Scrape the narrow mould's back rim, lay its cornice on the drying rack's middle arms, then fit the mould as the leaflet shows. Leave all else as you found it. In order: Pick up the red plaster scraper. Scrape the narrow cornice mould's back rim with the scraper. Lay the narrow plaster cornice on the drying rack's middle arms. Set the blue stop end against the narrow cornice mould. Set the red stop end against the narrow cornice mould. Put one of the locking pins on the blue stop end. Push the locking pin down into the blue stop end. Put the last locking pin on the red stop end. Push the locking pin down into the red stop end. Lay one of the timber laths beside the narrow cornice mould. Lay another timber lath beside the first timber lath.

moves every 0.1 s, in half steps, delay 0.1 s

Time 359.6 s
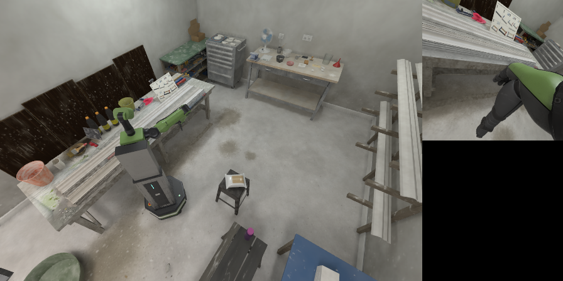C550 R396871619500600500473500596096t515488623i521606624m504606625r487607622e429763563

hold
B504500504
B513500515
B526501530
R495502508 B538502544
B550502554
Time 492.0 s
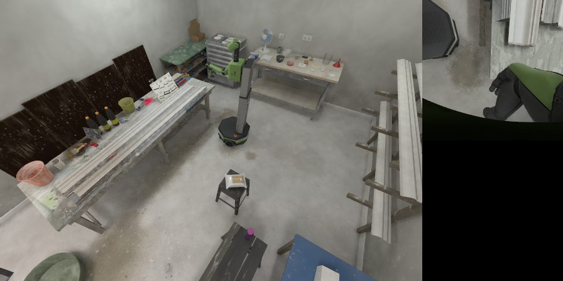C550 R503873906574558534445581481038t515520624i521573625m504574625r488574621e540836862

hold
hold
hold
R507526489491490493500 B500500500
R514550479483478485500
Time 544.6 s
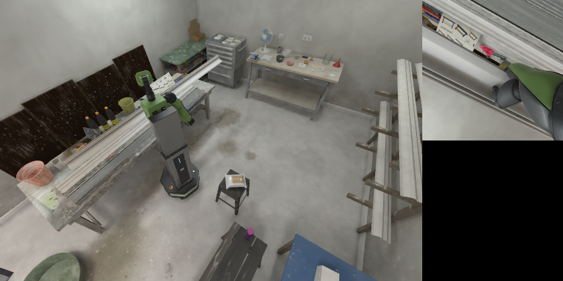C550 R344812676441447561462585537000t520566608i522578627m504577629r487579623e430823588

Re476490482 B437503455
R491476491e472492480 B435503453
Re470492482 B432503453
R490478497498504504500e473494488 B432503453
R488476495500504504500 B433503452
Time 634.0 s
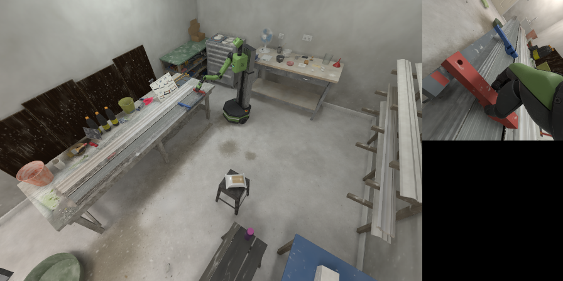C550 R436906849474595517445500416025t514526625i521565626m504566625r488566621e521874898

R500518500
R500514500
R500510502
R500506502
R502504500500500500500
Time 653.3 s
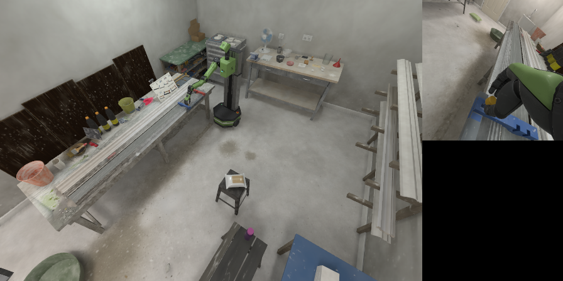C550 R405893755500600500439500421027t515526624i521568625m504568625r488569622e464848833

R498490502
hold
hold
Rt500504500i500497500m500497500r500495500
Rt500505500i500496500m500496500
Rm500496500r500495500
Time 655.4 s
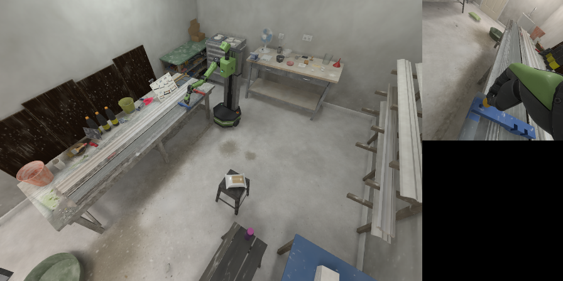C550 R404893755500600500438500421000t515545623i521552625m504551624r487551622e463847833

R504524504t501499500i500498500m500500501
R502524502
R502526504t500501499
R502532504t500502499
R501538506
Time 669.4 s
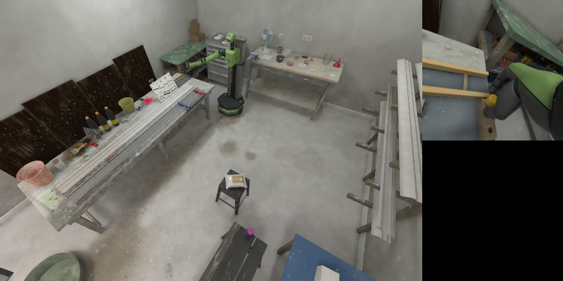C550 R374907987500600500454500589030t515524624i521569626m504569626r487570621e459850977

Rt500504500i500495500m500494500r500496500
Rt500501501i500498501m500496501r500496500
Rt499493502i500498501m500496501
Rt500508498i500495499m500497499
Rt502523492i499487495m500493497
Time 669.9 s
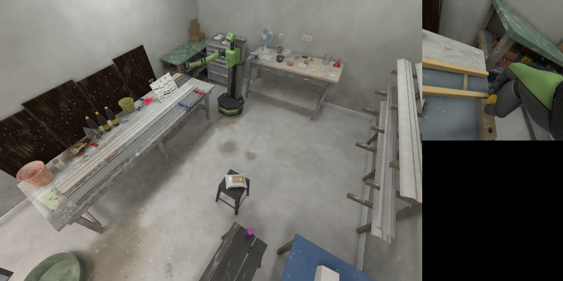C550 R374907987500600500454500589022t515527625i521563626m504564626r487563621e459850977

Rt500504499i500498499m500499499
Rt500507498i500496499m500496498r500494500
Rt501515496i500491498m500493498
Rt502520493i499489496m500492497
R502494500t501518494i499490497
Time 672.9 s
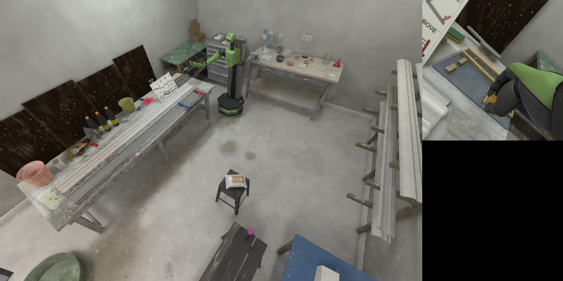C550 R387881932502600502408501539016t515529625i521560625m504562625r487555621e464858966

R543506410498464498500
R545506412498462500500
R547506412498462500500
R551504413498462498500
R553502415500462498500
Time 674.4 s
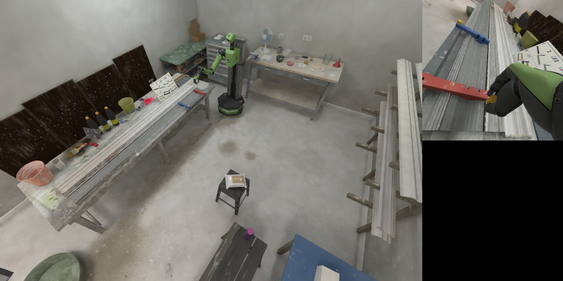C550 R434883866500600502422501437016t515529625i521560625m504562625r487555621e488873932

R576500427498464500500
R580498427498464500500
R564498444498470500500
R530498473
R507500493
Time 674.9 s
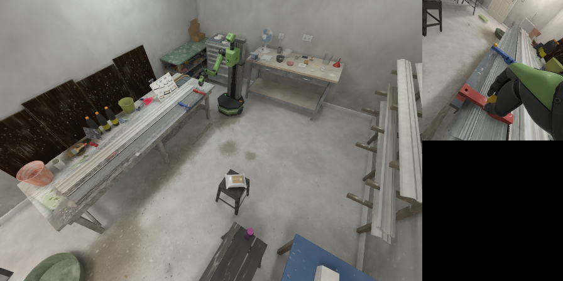C550 R452882850499600501445500416016t515529625i521560625m504562625r487555621e500873920

hold
R502500500500500500500
B504500505
B513500516
B521500526
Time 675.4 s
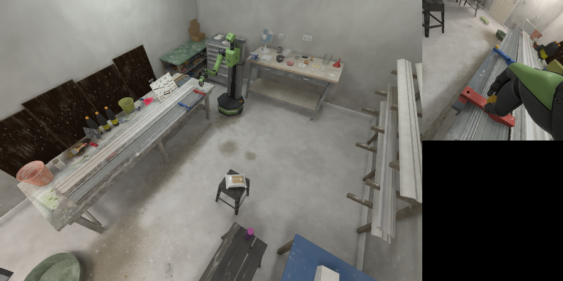C550 R453882848499600500446499416016t515529625i521560625m504562625r487555621e501873919

B521500524
B511500513
hold
hold
hold
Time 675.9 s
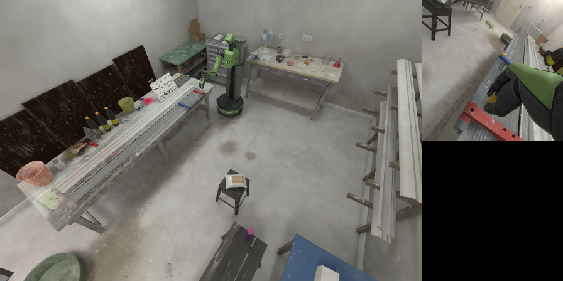C550 R455882835499600500451500413016t515529625i521560625m504562625r487555621e499873908

hold
hold
hold
hold
hold
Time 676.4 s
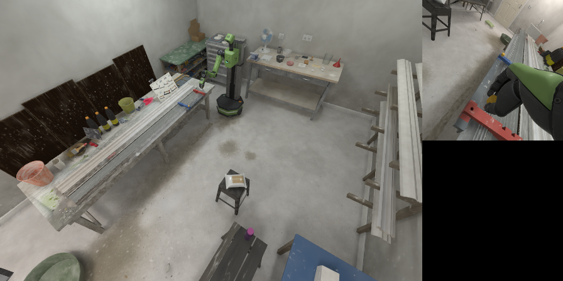C550 R455882836499600500451500413016t515529625i521560625m504562625r487555621e499873909

R502506498
R511534491500496498500
R521562484500494498500
R517554487
R508530495
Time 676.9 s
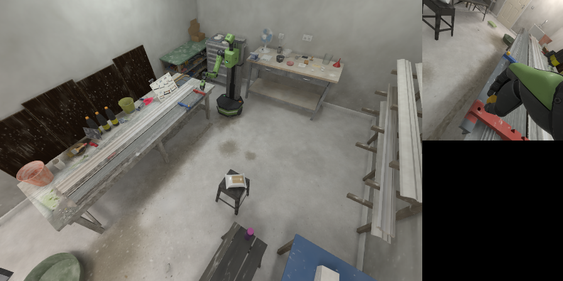C550 R458891833500600501453501412016t515529625i521560625m504562625r487555621e502875910

R502516500
R500516500
R500516500
R500516500
R500510500
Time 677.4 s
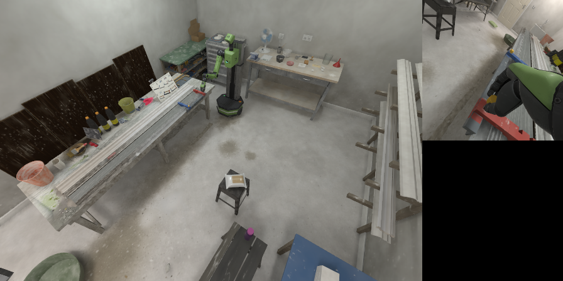C550 R458896833500600500453500412016t515529625i521560625m504562625r487555621e503877911

hold
hold
R500504500
R500508502
R500510502
R500508500
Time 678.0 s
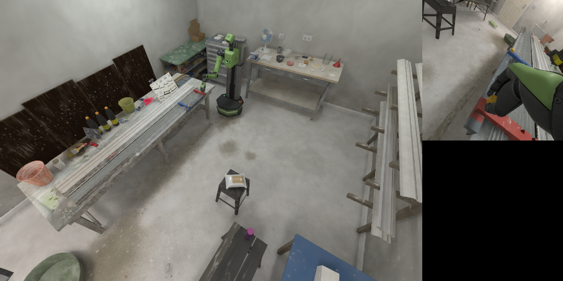C550 R458898833500600500453500412016t515529625i521560625m504562625r487555621e504878912

hold
hold
hold
Rt500501500m500499500
Rt501500500m500499500
Rt500498500i500502500m500502500r500502500
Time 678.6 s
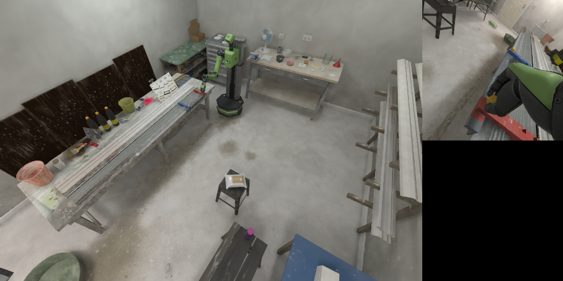C550 R458899833500600500453500412017t515529625i521560625m504562625r487555621e504878912

Rt500497500i500503500m500503500r500503500
Rt500496500i500505500m500505500r500505500
Rt500496500i500507500m500505500r500512500
Rt500498500r500510500
Rr500508500
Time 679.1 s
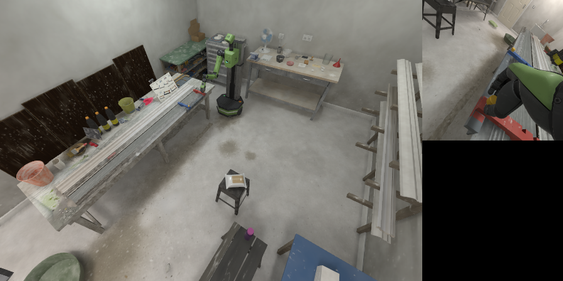C550 R458899833500600500453500412027t515525625i521566625m503568625r487564621e504878912

hold
hold
R500496500
R502488500
R498474502500502500500t500501500
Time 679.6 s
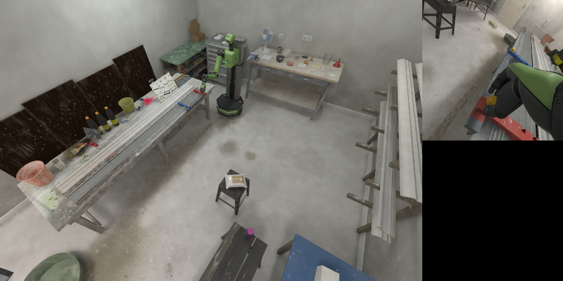C550 R458898833500600500453500412029t515524625i521568625m503569625r487569621e504878912

R495456506500504500500
R495458508
R496478504500502500500
hold
hold
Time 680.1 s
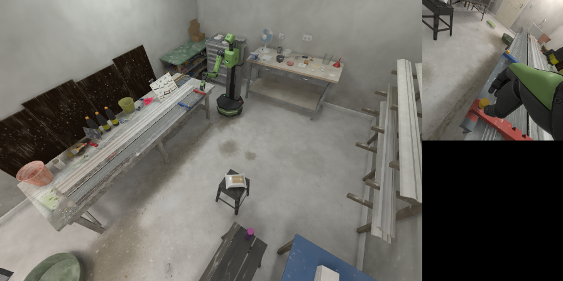C550 R457891834500600500451500413028t515525625i521568625m503569625r487569621e502876911

hold
hold
hold
R500502498
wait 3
Rt500507500i500495500m501495500r500496500
hold
Rt500506500i500495500m500495500r500496500
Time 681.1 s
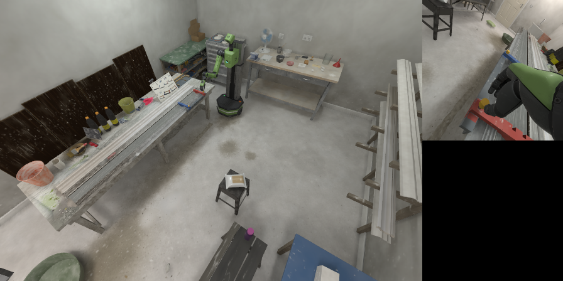C550 R457891834500600500451500413022t515528625i521566625m504566626r487567621e502876911

Rt500506500i500495500m500495500r500496500
Rt500506500i500495500m500495500r500496500
Rt500506500i500495500m500494500r500496500
Rt500506500i500495500m500494500r500496500
Rt500506500i500495500m500494500r500496500
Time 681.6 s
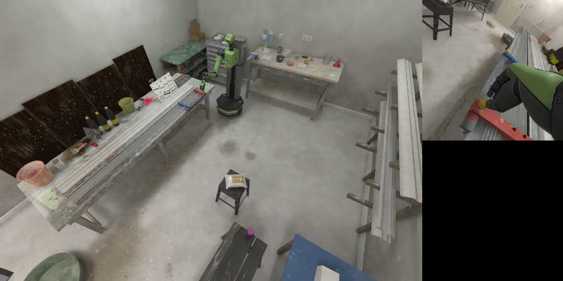C550 R457891834500600500451500413005t515538625i521558625m504558626r487561621e502876911

Ri500495500m500494500r500496500
Rt500502499m500499500r500494500
R500508500t501511496i499494498m500497498r500493500
R500520502t502522491i499488495m500494497r500495500
R502526504t503525489i499486494m500493497
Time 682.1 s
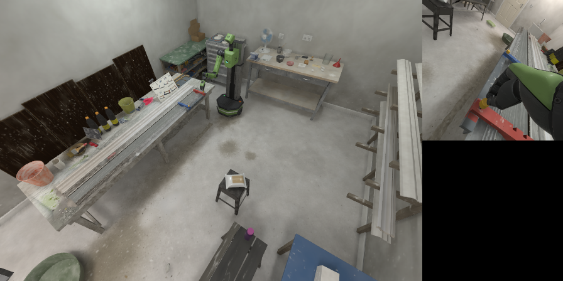C550 R457892834500600500451500413000t515544624i521553626m504552625r487552622e502876911

R502524504t502515494i499491496m500497498
R502520504t501504498i498496498m501499499
R502522504t501506498i498495498
R502528504t503519491i498488495m501494498
R500532502t505531483i498481491m501491495
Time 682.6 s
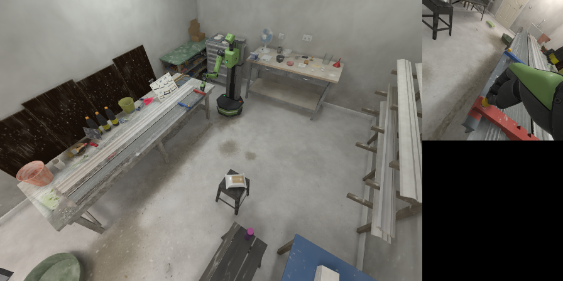C550 R458896835499600499451499413000t514546624i521553625m504552625r487551621e503878913

R500534502t505531482
R500530502m500491495
R500524504t505529483
R500518504
Rt506528484
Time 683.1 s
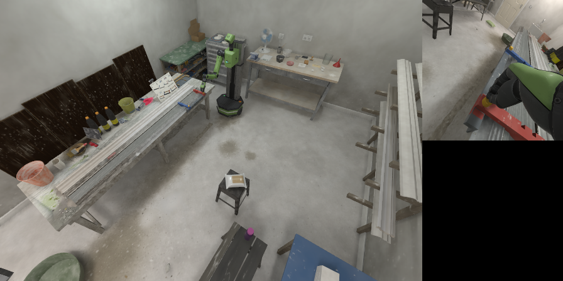C550 R458900835499600499451499413000t513549622i521553625m504551625r487551621e504880914

hold
hold
R498504498t505525486i499483492m501492496
R498488494t504517491i499488495m501495498
R496460494t503508495i502492497m500498499
R498440498t502500499i505496499m499500500
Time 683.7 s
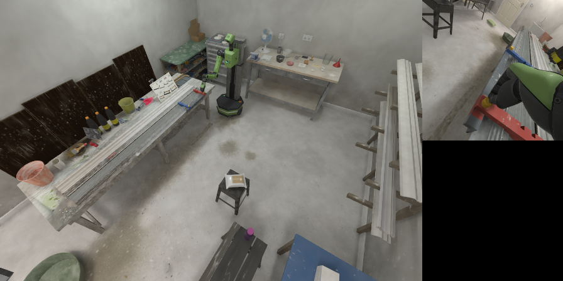C550 R457898834500600500451500413000t513549622i519555626m504551625r487551621e504879913

R500456502t501497500i501498500m499501501
Ri500499500
Rt500499500
Rm501500500
R499498506
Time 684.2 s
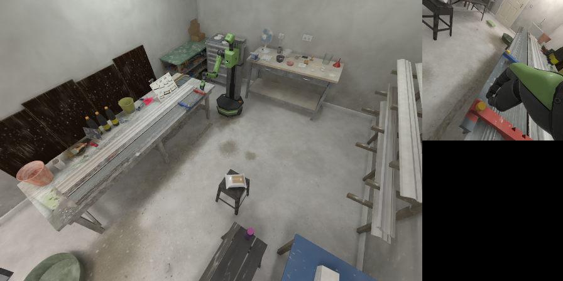C550 R457891834500600500451500413000t514545622i522554626m503552626r487551621e502876910

R483494536499504506500t501496500i500503500m500503499r500504500
R466490567499510512500t501488501i500509501m499509501r500509500
R459486582499514514500t500483501i500513501m500511500r500512500
R461486584499514514500t500486501i500510500m501510500r500511500
R463484585499514516500
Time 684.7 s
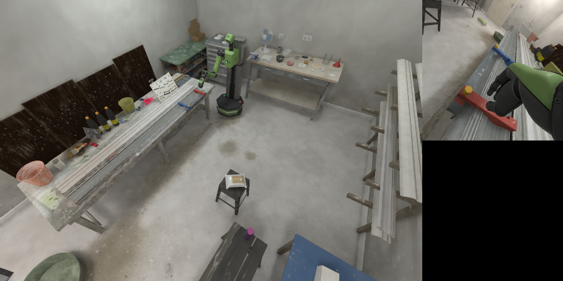C550 R450888849491600499445494417016t514532623i522564627m503562626r487561621e499881919

R465482587499514516500t501498501
R469480589497516516500i499500500
R473478589498516518500
R475476588498514518500t500501500i499499499
R479478582499514516500
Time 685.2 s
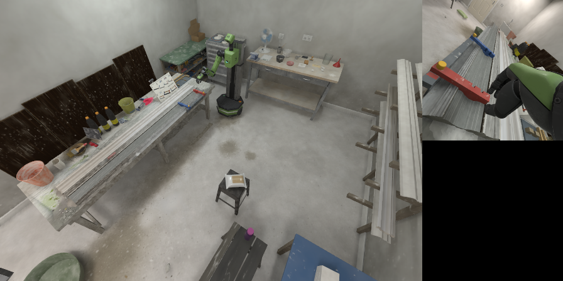C550 R440882872475597499435482426024t515527624i521567626m504566626r487566621e493886940

R488486551501510510500
hold
hold
R500500498500500500500
hold
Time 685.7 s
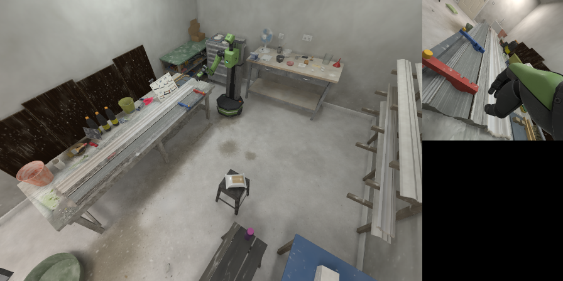C550 R438880881469595500433478430023t515528624i521566625m504566626r487566621e489886951

hold
B500500496
B500500489
B500500480
B500500472
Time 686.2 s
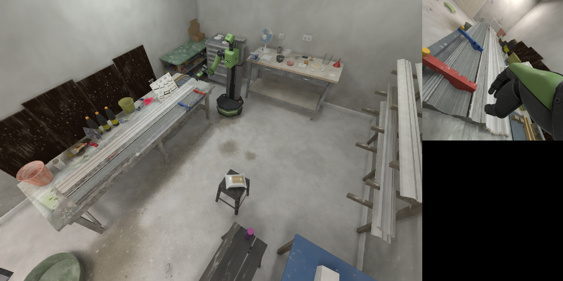C550 R436880884469595500431478431023t515528624i521566625m504566626r487566621e489886952

R498500502 B500500465
B500500459
B500500452
R500500502500500500500 B500500445
B500500440
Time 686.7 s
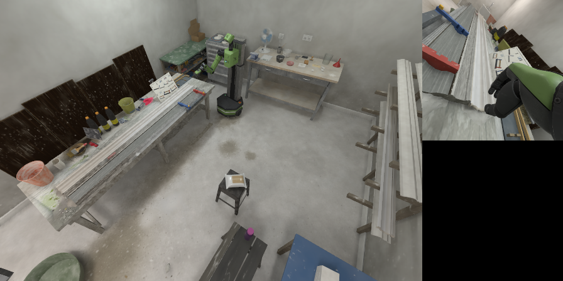C550 R428880907469595505421478443023t515528624i521566625m504566626r487566621e490886965

B500500435
B500500430
B500500426
B500500423
B500500420
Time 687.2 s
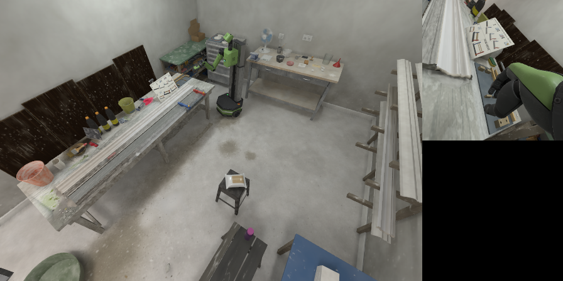C550 R422880947472595513409478465023t515528624i521566625m504566626r487566621e496886986

B499500419
B499500418
B500500418
B500500418
B500500419
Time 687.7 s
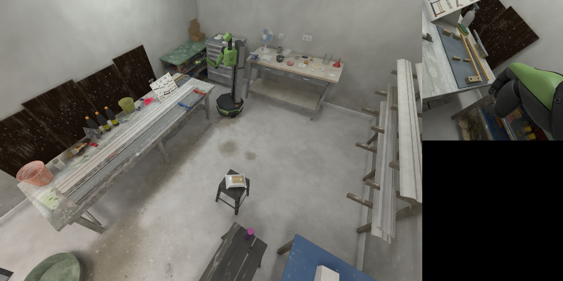C550 R428880994477595521403478495023t515528624i521566625m504566626r487566621e511886999

B500500422
B500500425
B500500429
B500500432
B500500437
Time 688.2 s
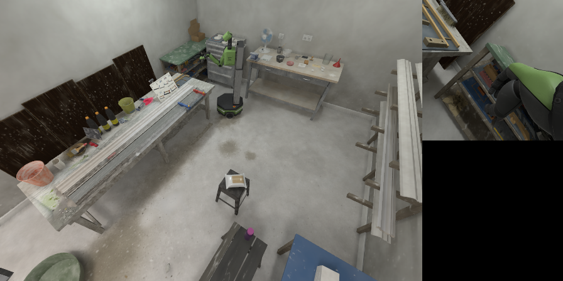C550 R447880999484595527405478523023t515528624i521566625m504566626r487566621e531886999

B500500443
B500500450
B500500457
B499500463
B499500470
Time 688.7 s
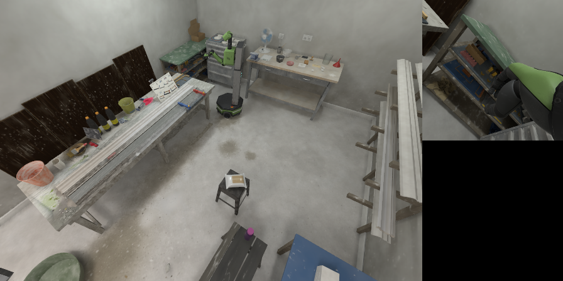C550 R466880999490595530412478541023t515528624i521566625m504566626r487566621e547886999

R500498498 B500500478
R498500498 B500500486
B501500493
B507500498
B520500501
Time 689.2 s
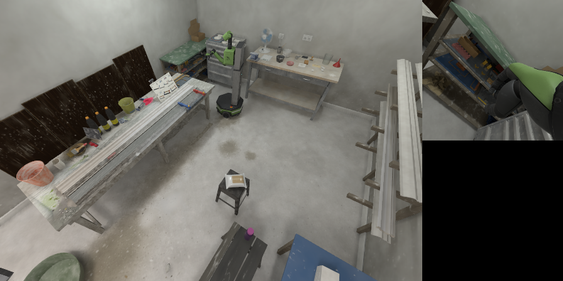C550 R472880999492595530414478547023t515528624i521566625m504566626r487566621e553886999

B535500502
R492504503 B547500502
B551500502
B548500501
B539500501
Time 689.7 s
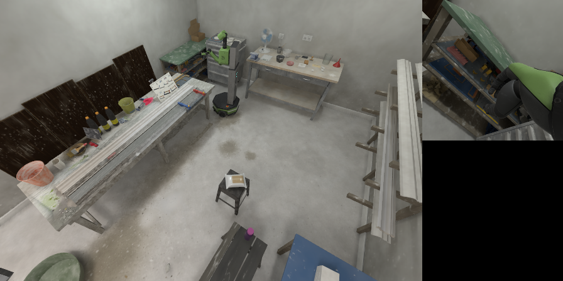C550 R451880999492595530414478547023t515528624i521566625m504566626r487566621e535886999

B525500501
hold
B500500505
B498500512
B500500521
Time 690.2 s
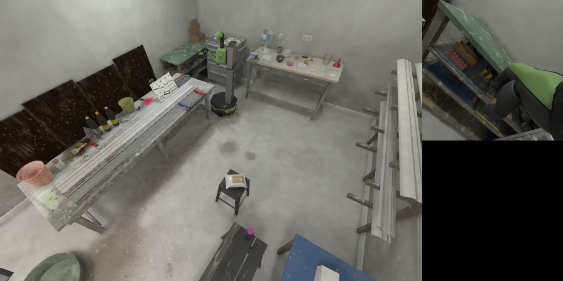C550 R442880999491595530414478545023t515528624i521566625m504566626r487566621e523886999

B500500530
R496502498 B500500538
B500500545
B500500552
R498500498500500500500 B500500559
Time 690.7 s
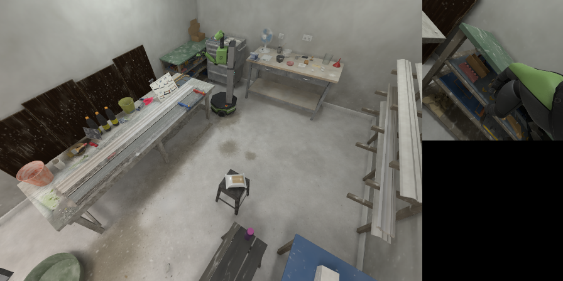C550 R427880999487595528408478533023t515528624i521566625m504566626r487566621e513886999

B500500564
B500500569
B500500574
B500500577
B500500578
